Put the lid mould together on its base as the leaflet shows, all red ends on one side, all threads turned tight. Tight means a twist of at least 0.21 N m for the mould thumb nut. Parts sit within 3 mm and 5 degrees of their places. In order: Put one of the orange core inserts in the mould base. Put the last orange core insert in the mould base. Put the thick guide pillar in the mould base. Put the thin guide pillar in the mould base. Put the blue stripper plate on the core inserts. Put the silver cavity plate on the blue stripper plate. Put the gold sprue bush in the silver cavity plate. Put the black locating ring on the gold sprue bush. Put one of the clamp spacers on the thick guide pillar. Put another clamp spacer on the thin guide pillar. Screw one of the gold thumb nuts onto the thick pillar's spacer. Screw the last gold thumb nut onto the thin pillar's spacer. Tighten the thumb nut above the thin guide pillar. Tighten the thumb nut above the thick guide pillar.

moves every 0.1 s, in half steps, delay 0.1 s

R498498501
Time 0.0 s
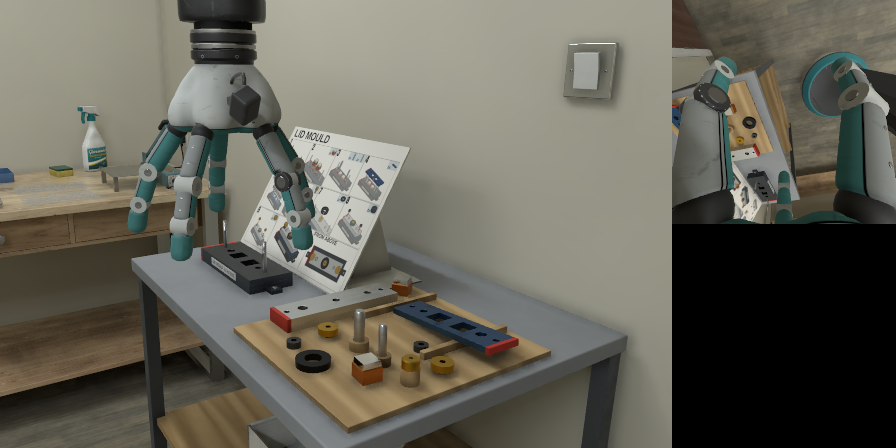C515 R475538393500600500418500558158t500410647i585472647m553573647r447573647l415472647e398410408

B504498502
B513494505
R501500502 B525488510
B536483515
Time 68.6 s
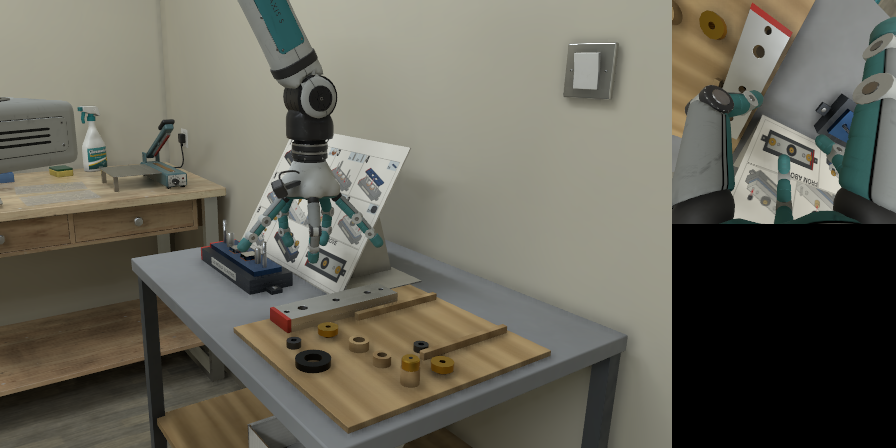C515 R492577496499600500477499597087t500449646i613463629m530542647r470542647l388463629e442431468

R541554448499456498500
R522544469499474498500
R506524488
R499508498502498499500
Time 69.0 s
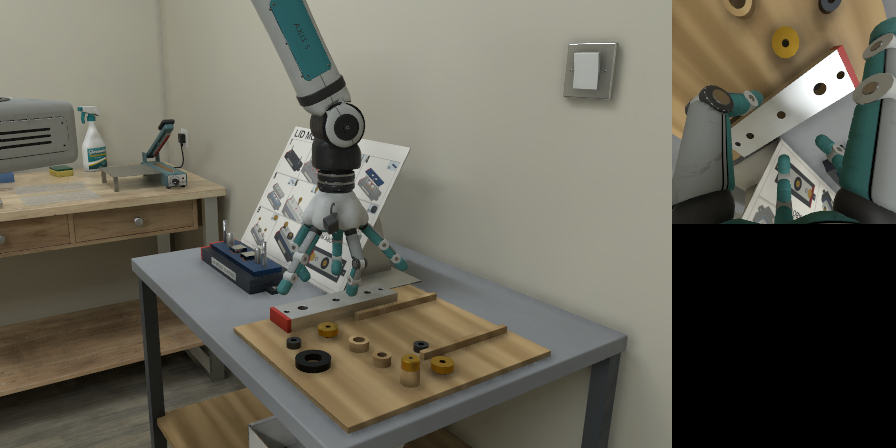C515 R501587485499600500446500584087t500449646i613463629m530542647r470542647l388463629e450439464

R497502500
hold
hold
hold
R497498500
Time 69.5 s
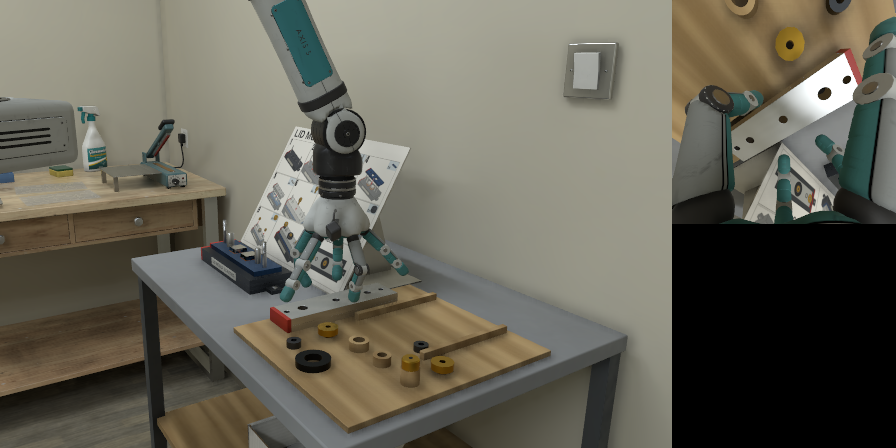C515 R501589484500600500445499584087t500449646i613463629m530542647r470542647l388463629e451440464

R496498501
hold
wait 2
R497504500t500503500m498497500r502497500
R497512500t500505500m497496500r503496500
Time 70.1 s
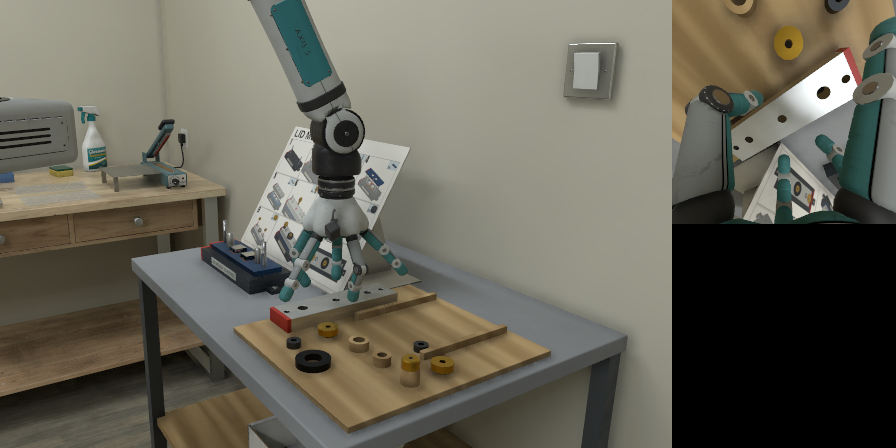C515 R501589485500600500445499584087t500449646i613463629m530542647r470542647l388463629e451440464

R497520500m497496500r503496500
R496522498t500505500m497496500r503496500
R496520498t500505500m497496500r503496500
R499516498500500497500t500505500m497496500r503496500
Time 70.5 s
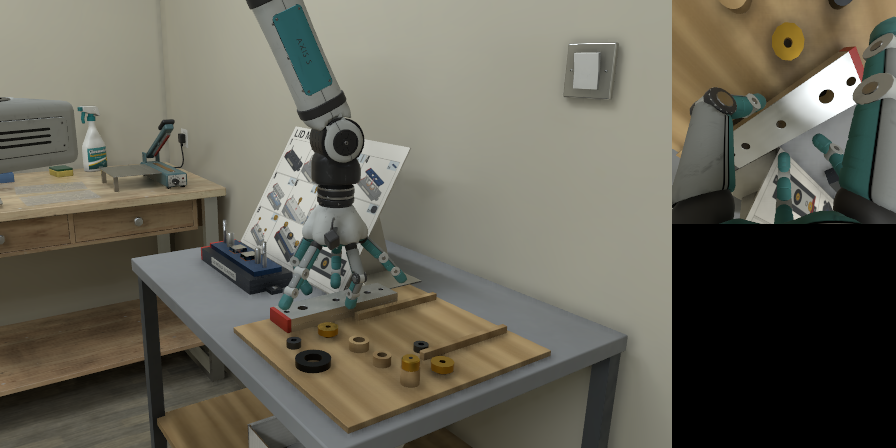C515 R501593485499600500445499584077t500454646i613463629m527538647r473538647l388463629e452443465

R499512498t500505500m497496500r503496500
R497508500t500505500m497496500r503496500
R500502500500500500500t500505500m497496500r503496500
Rt500499500m497496500r503496500
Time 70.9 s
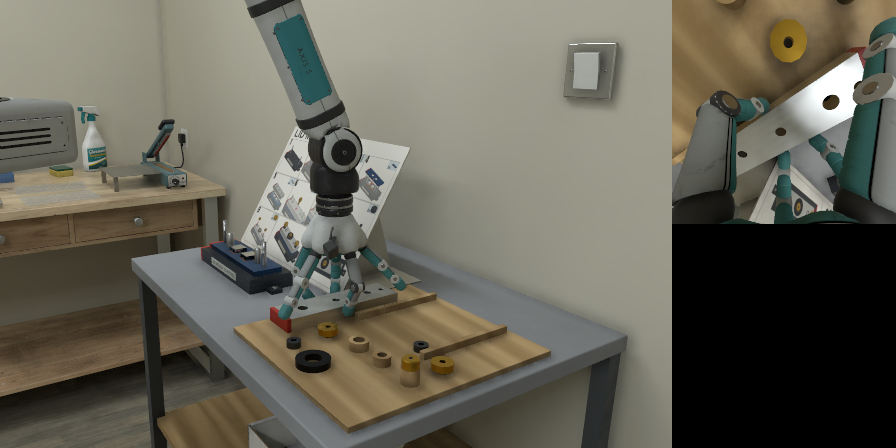C515 R501596485500600500445500584067t500459647i613463629m524534647r475534647l388463629e454445465

Rt500499500m497496500r503496500
R497498500t500506499m498497499r502497499
Rt500517495i497501503m494490496r506491496l504501504
Rt500526490i494502505m490484493r510485493l506502505
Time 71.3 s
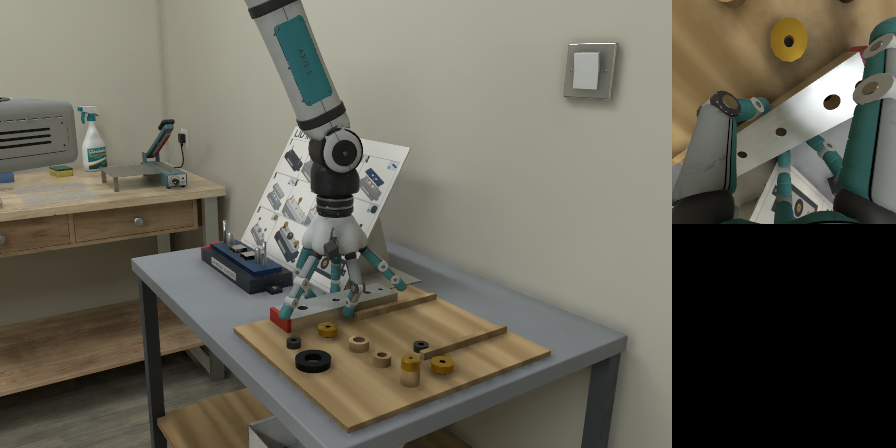C515 R501596485500600500445500584061t500459647i613463629m521530647r478530647l388463629e454445465

Rt500527488i494502505m489482491r511482492
Rt500527488i494502505m489481491r510481492l506502505
Ri494502505l506502505
Rm491481492
Rm492480492r508481492l506502505
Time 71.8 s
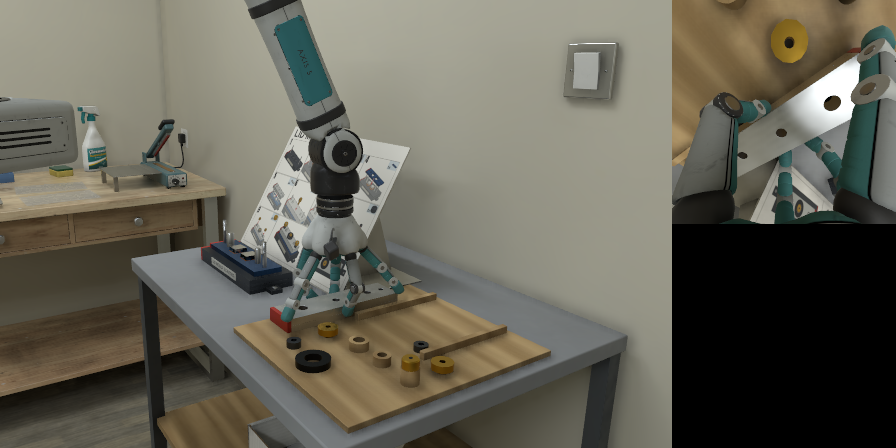C515 R501596485500600500445500584057t500462646i609464633m519530646r481530646l392465633e454445465

hold
Ri502500499l498499498
Ri503499497l495499495
Ri505499496l493498494
Ri505499496l492498492
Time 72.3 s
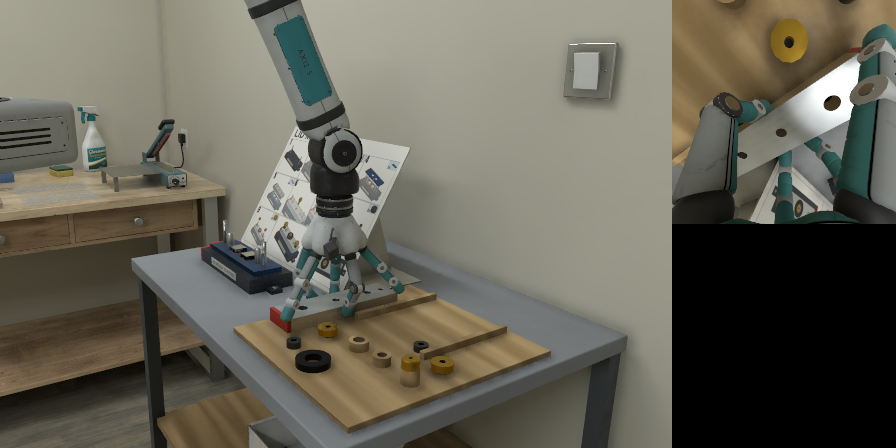C515 R501596485500600500445500584056t500462646i610464632m519530646r481530646l390464632e454445465

Ri501500499l498499498
Ri498500502l502501502
Rl504501504
hold
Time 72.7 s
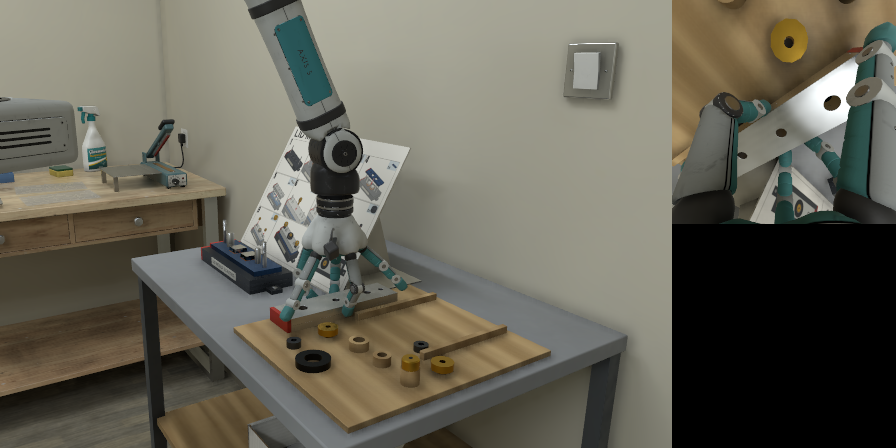C515 R501596485500600500445500584056t500462646i610464632m519530646r481530646l387463629e454445465

hold
hold
R497492500500502500500
R494482502500506500500
R485456506500524500500
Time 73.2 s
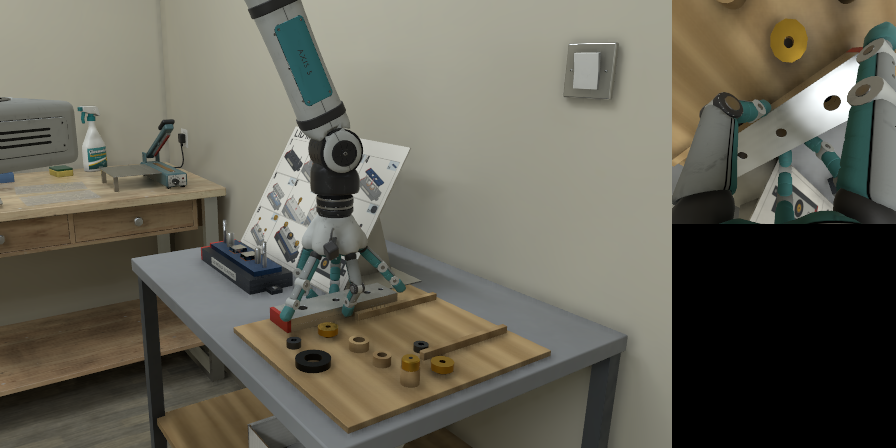C515 R501596485500600500446500584057t500462646i610464631m519530646r481530646l389464631e454445465

R473430510500544500500
R454408526500562500500
R441404545500572500500
R434422565500574500500
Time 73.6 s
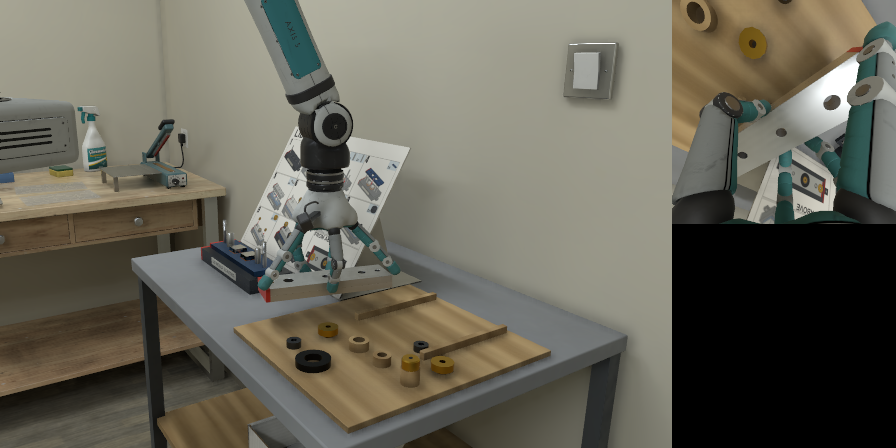C515 R495584488500600500473500596057t500462646i610463631m519530646r481530646l389464631e446434465

R431446579500570500500
R431468589500566500500
R430484595501562502500
R429494596501558502500
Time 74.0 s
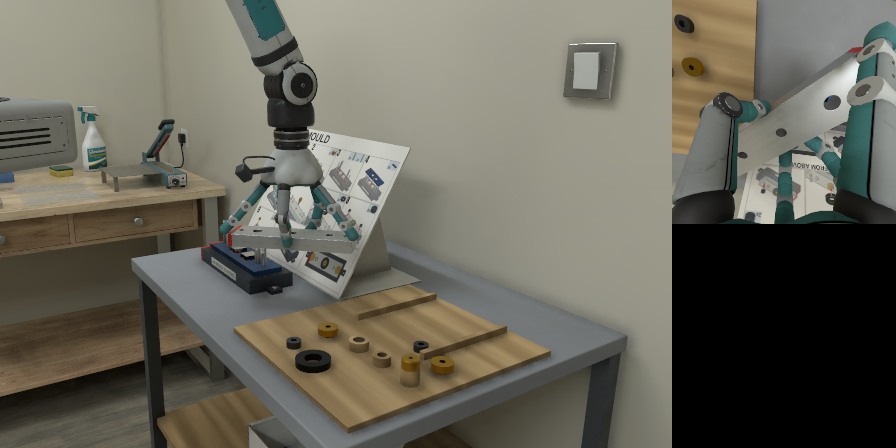C515 R481572504501600500526500597057t500462646i610463631m519530646r481530646l389464631e433425472

R430496598501558502500
R430496598501558502500
R433496595501554502500
R443498581502546499500
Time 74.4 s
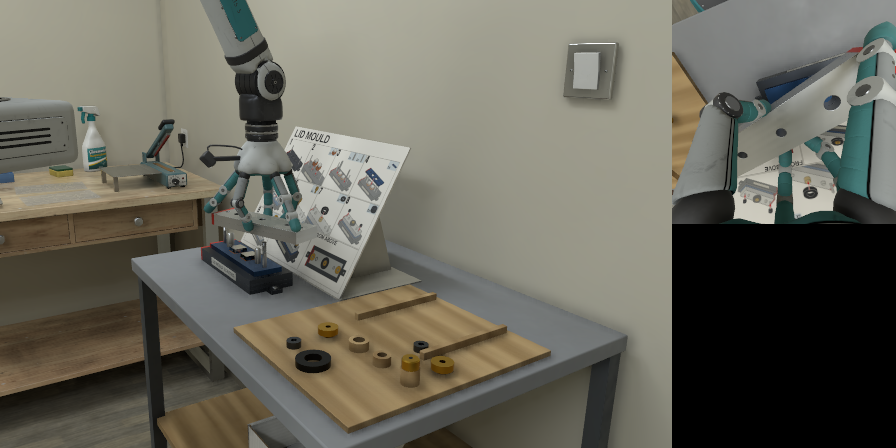C515 R466572525500600500565500576057t500462646i610463631m519530646r481530646l389464631e425426483

R456500562502536499500
R475506533501522502500
R492512513501510502500
R500508500
